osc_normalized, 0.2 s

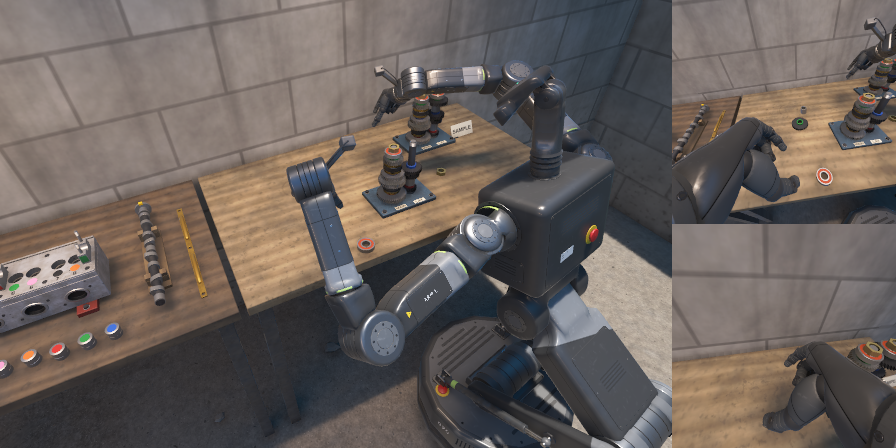R 684 -10 184, 34 37 -87, 74 -68 0, 53, tips 15 1 124, 15 93 126, 7 43 74, -10 40 66, -21 39 59. L 348 414 255, 0 -50 -87, -100 0 0, 26, tips 15 -18 125, 15 -75 125, 7 -43 74, -10 -40 66, -22 -39 59. Base. Camera -269 819 842, 62 -41 -67, -59 -80 -5

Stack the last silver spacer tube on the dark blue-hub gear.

[0.003, -0.007, -0.002, 0.000, 0.000, 0.000, -0.10, 0.000, 0.000, 0.000, 0.000, 0.000, 0.000, 0.000, 0.000, 0.000, 0.000, 0.000, 0.000, 0.000, 0.000, 0.000, 0.004, -0.007, 0.002, 0.000, 0.000, 0.000, 0.46, 0.000, 0.000, 0.000, 0.000, 0.000, 0.000, 0.000, 0.000, 0.000, 0.000, 0.000, 0.000, 0.000, 0.000, 0.000, -0.012, 0.052, -0.006]
